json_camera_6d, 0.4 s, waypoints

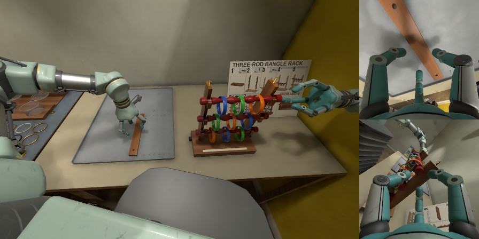R 376 -69 430, -100 0 -5, -2 -89 46, 42, tips 0 -28 146, 25 15 147, -25 15 146. L -228 37 635, 0 67 75, 100 -4 3, 62, tips 0 39 147, 34 -19 147, -34 -19 147. Base. Head 12 48. Camera 552, 0 -67 -75
{"right": {"position": [0.376, -0.069, 0.430], "rotation": [0.050, -0.456, -0.889, -0.022, -0.890, 0.456], "gripper": 0.042, "thumb": [0.000, -0.028, 0.146], "index": [0.025, 0.015, 0.147], "middle": [-0.025, 0.015, 0.146]}, "left": {"position": [-0.228, 0.037, 0.635], "rotation": [-0.052, -0.744, 0.666, 0.999, -0.040, 0.033], "gripper": 0.062, "thumb": [0.000, 0.039, 0.147], "index": [0.034, -0.019, 0.147], "middle": [-0.034, -0.019, 0.147]}, "base": [0.000, 0.000, 0.000], "head": [0.210, 0.838]}

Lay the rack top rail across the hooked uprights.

{"right": {"position": [0.376, -0.069, 0.430], "rotation": [0.051, -0.456, -0.889, -0.022, -0.890, 0.455], "gripper": 0.042, "thumb": [0.000, -0.029, 0.146], "index": [0.025, 0.015, 0.147], "middle": [-0.025, 0.014, 0.146]}, "left": {"position": [-0.227, 0.060, 0.660], "rotation": [-0.052, -0.744, 0.666, 0.999, -0.041, 0.033], "gripper": 0.062, "thumb": [0.000, 0.039, 0.147], "index": [0.034, -0.019, 0.147], "middle": [-0.034, -0.019, 0.147]}, "base": [0.000, 0.000, 0.000], "head": [0.207, 0.838]}
